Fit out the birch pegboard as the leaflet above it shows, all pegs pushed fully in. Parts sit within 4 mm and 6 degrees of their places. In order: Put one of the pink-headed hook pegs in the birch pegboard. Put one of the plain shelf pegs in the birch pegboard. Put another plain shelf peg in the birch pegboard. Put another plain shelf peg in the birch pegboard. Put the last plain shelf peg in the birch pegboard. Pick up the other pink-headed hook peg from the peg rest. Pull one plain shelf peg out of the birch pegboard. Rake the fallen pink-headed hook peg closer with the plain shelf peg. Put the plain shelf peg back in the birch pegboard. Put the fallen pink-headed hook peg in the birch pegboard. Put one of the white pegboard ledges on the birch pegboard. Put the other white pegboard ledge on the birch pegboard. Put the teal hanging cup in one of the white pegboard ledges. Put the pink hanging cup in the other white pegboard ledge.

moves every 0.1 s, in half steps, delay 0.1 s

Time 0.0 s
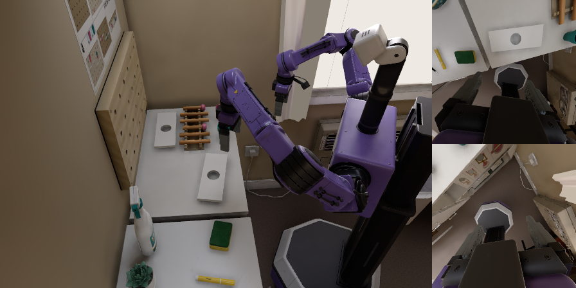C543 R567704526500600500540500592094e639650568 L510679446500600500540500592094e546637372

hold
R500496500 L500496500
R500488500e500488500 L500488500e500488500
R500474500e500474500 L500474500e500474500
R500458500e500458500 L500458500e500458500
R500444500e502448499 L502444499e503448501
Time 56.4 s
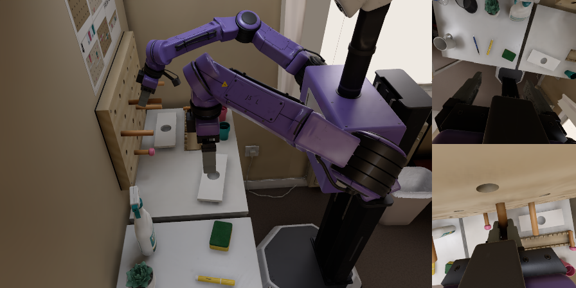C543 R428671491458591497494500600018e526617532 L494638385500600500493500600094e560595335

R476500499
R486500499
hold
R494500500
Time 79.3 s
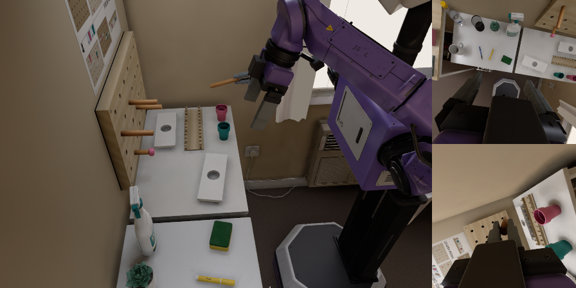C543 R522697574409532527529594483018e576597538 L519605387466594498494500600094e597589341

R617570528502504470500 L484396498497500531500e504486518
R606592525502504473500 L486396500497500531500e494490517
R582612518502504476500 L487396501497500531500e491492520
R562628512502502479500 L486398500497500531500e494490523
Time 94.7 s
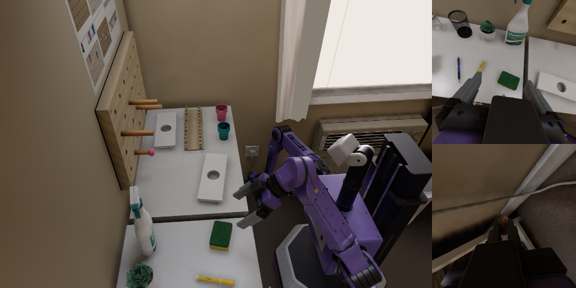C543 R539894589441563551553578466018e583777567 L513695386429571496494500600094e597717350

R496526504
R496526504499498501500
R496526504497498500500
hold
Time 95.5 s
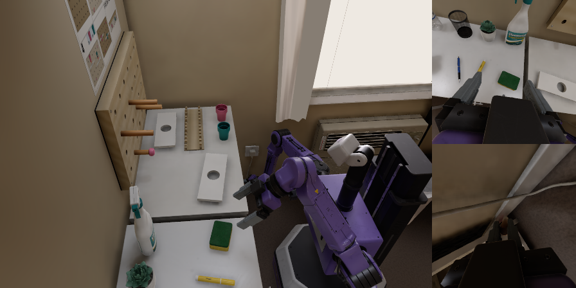C543 R538899590442563552554577466018e582782566 L513695386429571496494500600094e597717350

hold
R499498504496498501500
R496486504496502501500
R494472506494506500500
R491460506497508497500
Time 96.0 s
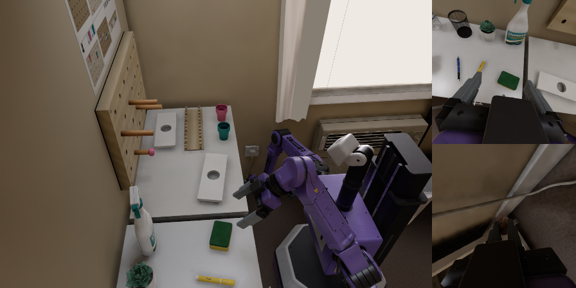C543 R538898590443563552552577464018e583780567 L513695387429571495494500600094e597717350

R490456504497508494500 L501500496
R487454504497510494500
R491458503497512494500
R494462503499514493500
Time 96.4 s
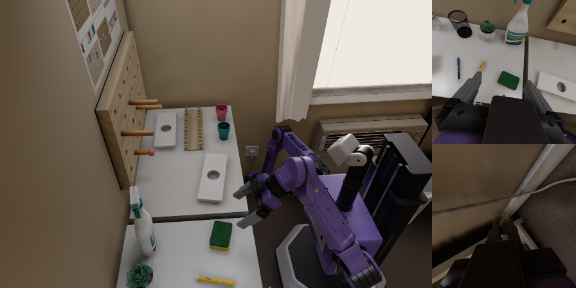C543 R536891591447566554552575460018e582773566 L513695386429571496494500600094e597717350

R497468503504518493500
R499476504510522490500
R500484503514524486500
R503490503517528483500
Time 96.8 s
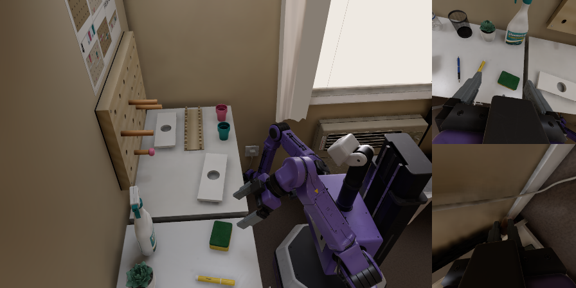C543 R536887591455566561551574457018e578769563 L513695386429571495494500600094e597717350

R504494501517526483500
R504496501516524487500
R504498501514520489500
R501498501511516492500
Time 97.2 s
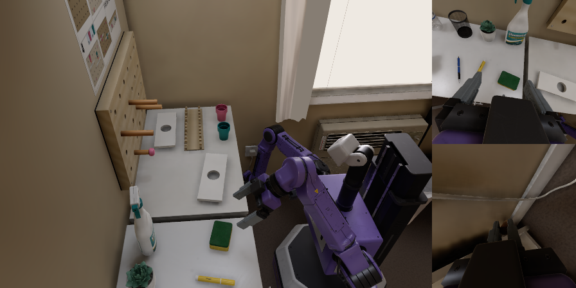C543 R536886591472563572552573456018e569769557 L513695386429571495494500600094e597717350

R501498501509512494500
hold
hold
R499500501503502500500
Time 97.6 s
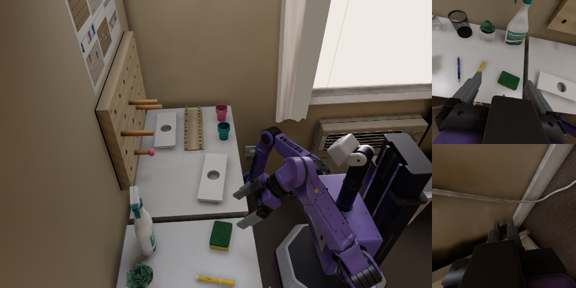C543 R537886591477562575552573456018e567770556 L513695386429571495494500600094e597717350

hold
hold
hold
R499506501496502501500
R497514500490502504500
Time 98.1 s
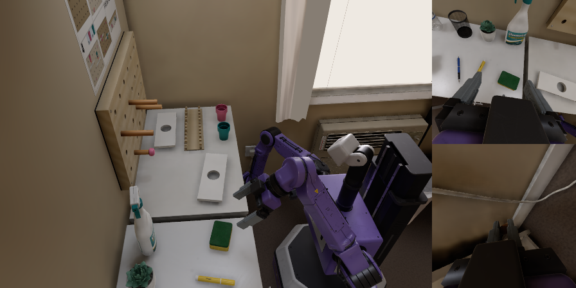C543 R537886591477561576552573456018e566770555 L513695386429571496494500600094e597717350

R494528500480504505500
R494536497472504508500
R490542498467504507500
R487546496466500505500
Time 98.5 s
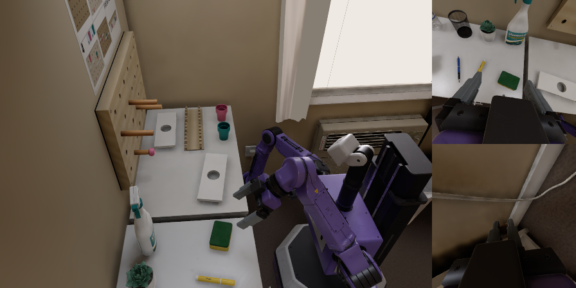C543 R536889592477567571548571449018e569771558 L513695386429571496494500600094e597717350

R482548501472494500500
R477544505477490497500
R476536510486484494500
R474530508489482491500
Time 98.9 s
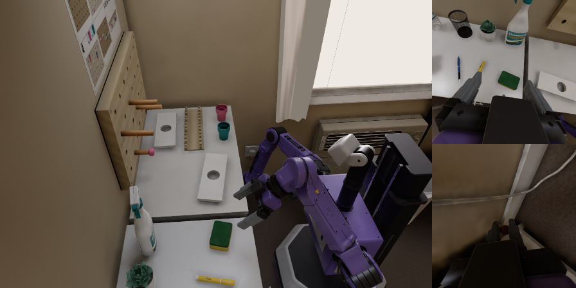C543 R534894592473574561545566440023e575774562 L513695386429570496494500600094e597717350

R476524510492480491500
R474518508493480490500
R477516508494480491500
R477512508494480491500
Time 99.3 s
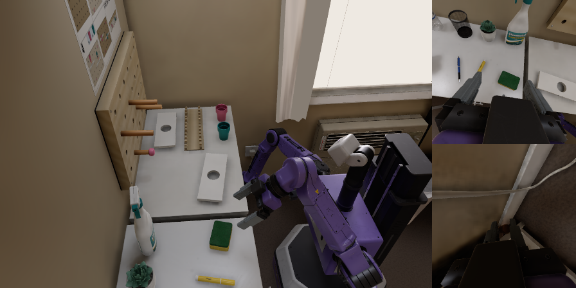C543 R529897594469576557551563442027e575776562 L513695386429570496494500600094e597717350

R482510507494482491500
R483508505497484491500
R489508503497488491500
hold
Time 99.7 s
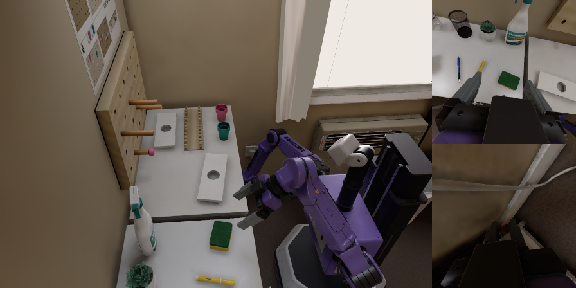C543 R526898595465577553557562447027e575777563 L513695386429570496494500600094e597717350

hold
hold
R497502497499500496500
R497496500500504497500
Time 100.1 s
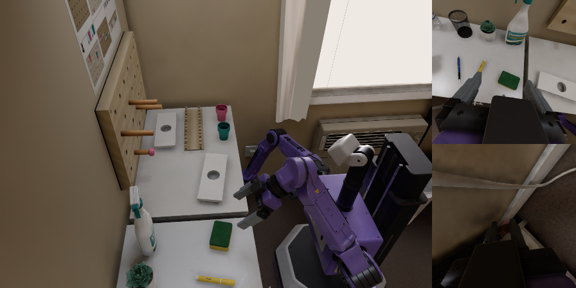C543 R525898596464578552559562448026e575777562 L513695386429570496494500600094e597717350

R491480503503510503500
R494478503503512506500 L500500500
R491478503503512506500
R491478503504512504500
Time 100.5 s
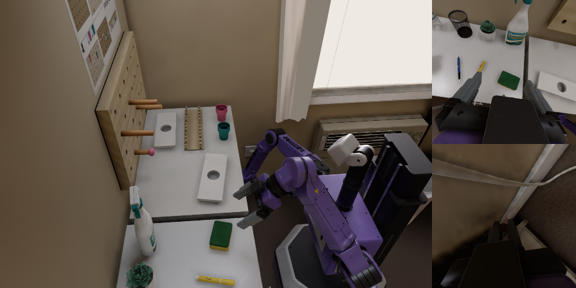C543 R524896596467577554557562446018e574775561 L513695386429571495494500600094e597717350

R491478503504512504500
R490478501504510504500
R491480503504512504500
R491480503504510504500
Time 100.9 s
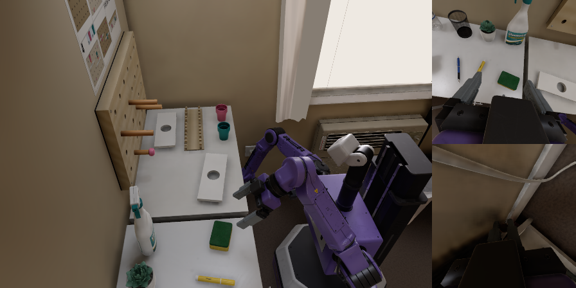C543 R523893596468576557552564444018e573774561 L513695386429571495494500600094e597717350

R490478504506512506500 L501500499
R490478504506512506500
hold
R497494500
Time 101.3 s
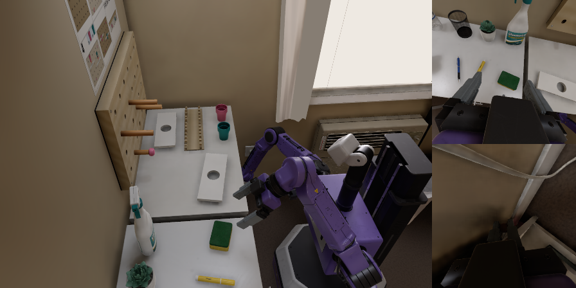C543 R521889597470573561546567442018e571772560 L513695386429571496494500600094e597717350

hold
hold
hold
R499498501500494500500
R499496501500490497500
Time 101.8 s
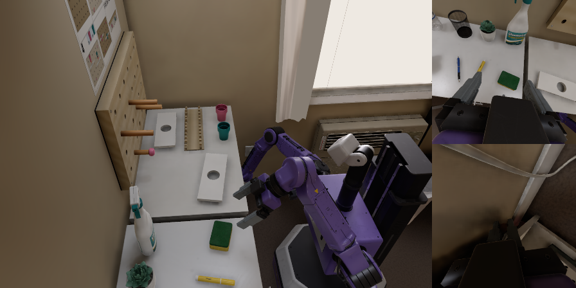C543 R521888597470573561546567442018e571772560 L513695386429571496494500600094e597717350

R497494503501482496500
R497494503500478494500
R497494503500478494500
R497496503499482496500
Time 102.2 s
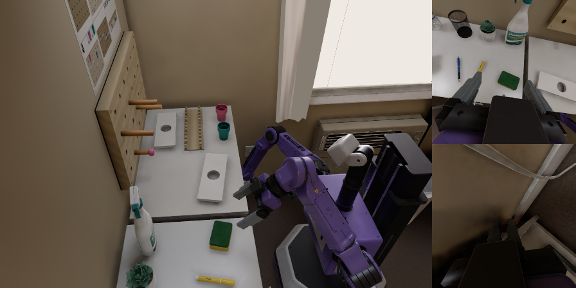C543 R520888597467574559553566447018e573771560 L513696386429571496494500600094e597717350

R496504501499488499500
R496516501
R496524501500496503500
R497526500501498504500
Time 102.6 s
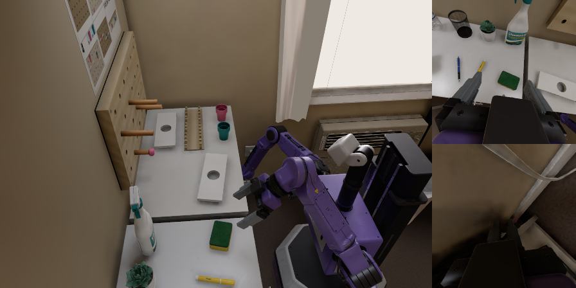C543 R520889597464575556557565450018e574771561 L513695386429571496494500600094e597717350

R497526500
R494524500500500506500
R494524500500498506500
R494524500
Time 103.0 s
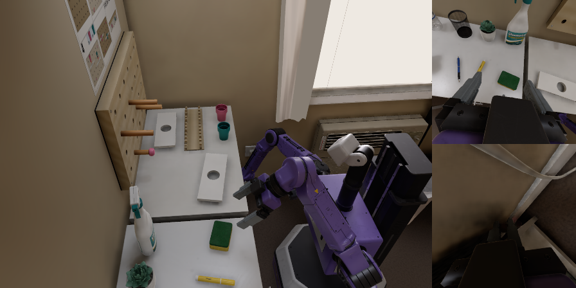C543 R519894598461573556556567451018e573777561 L513695386429571496494500600094e597717350

R496524501500498506500
R494522500500498506500
R496520501500498506500
R494518500500498506500
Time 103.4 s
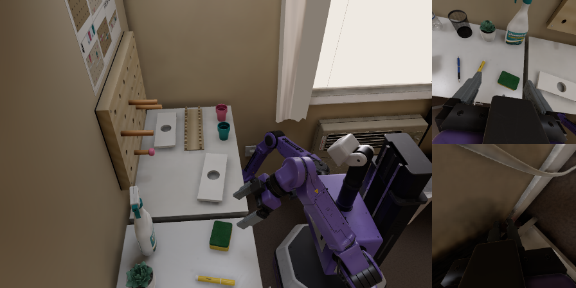C543 R518897598459572556554569452018e573780561 L513695386429571496494500600094e597717350

R493516501500498506500
R494518500499498507500
R494518500499498507500
R496518501499498507500
